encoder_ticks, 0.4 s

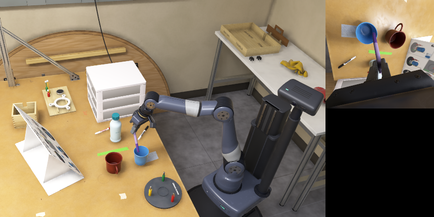R joints 43 25 60 0 74 32, 455 -374 206, 25 -24 -94, 94 27 18, 12. Torso joints 274. Base. Camera 1207 665 1407, -52 -58 -63, -79 61 9
2542,2338,2735,2048,2890,2413,12,274,0,0,2048

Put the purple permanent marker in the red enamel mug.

2531,2444,2585,2084,2847,2417,0,274,0,0,2048
